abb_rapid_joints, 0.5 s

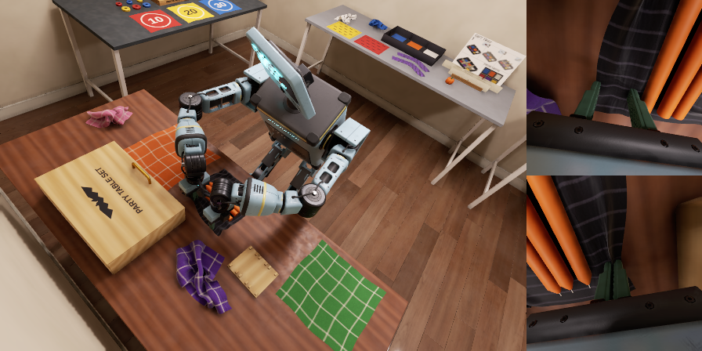R joints 124 19 -89 76 88 -90 -28, 604 -88 13, 1 0 -100, 100 -9 1, 2. L joints 122 12 -86 67 86 -92 -41, 623 63 16, 1 -1 -100, -100 9 -1, 42. Torso joints 274. Base. Camera 1048 412 1005, -58 -29 -76, -63 75 19
T_ROB_R: MoveAbsJ [123.7,18.5,-89.1,75.8,88.0,-90.1,-27.6], vmax, fine, tool0;
T_ROB_R: g_MoveTo 2.0;
T_ROB_L: MoveAbsJ [122.5,12.5,-86.2,66.6,86.2,-91.5,-41.0], vmax, fine, tool0;
T_ROB_L: g_MoveTo 42.3;
Set_torso [274.0];
Set_base [0.0,0.0,0.0];

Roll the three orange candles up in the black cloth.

T_ROB_R: MoveAbsJ [123.7,18.5,-89.1,75.6,88.0,-90.0,-27.7], vmax, fine, tool0;
T_ROB_R: g_MoveTo 0.0;
T_ROB_L: MoveAbsJ [122.0,12.4,-86.3,66.5,85.9,-91.1,-41.1], vmax, fine, tool0;
